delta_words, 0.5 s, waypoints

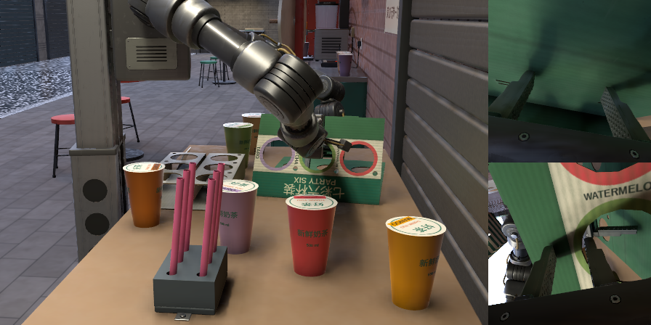R 198 316 1559, 25 21 95, -5 98 -20, 35. L 223 451 1651, -16 76 -62, 97 0 -26, 80. Base. Camera 469, 0 24 97, 100 0 0

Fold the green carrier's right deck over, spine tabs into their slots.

R right 10 down 16 away 35 tipaway 9 tipright 2 L left 2 down 8 tipaway 0 B500500500
